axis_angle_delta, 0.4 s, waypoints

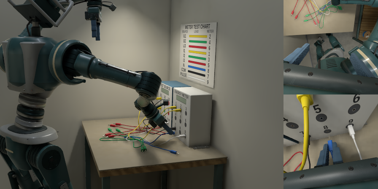R 491 -395 52, 57 -39 -72, -58 -82 -1, 11. L 257 -132 507, -8 -12 -99, -76 -63 14, 110. Base. Camera -770 -1243 520, 76 62 -19, 63 -77 1

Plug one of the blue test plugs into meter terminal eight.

right position: 0.3 0.0 0.0; rotation: 0.43 0.78 -0.45 0.8; gripper: 0.0
left position: 0.0 0.0 0.0; rotation: 0.21 -0.07 0.97 0.5
base: 0.0 0.0 0.0
